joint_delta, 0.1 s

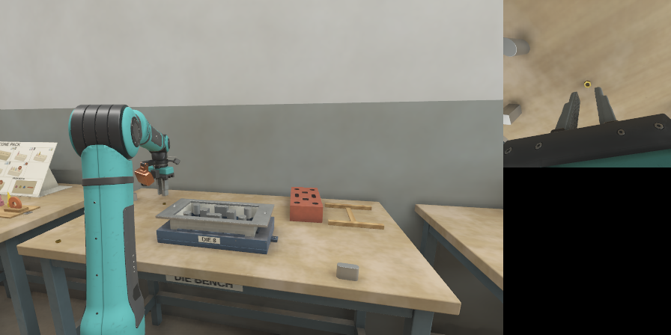R joints -26 7 97 0 76 -143, 661 292 59, 0 0 -100, -19 -98 0, 26. Camera -264 -402 408, 94 27 -21, 28 -96 -1

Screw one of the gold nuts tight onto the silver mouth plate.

R500502507500492493500
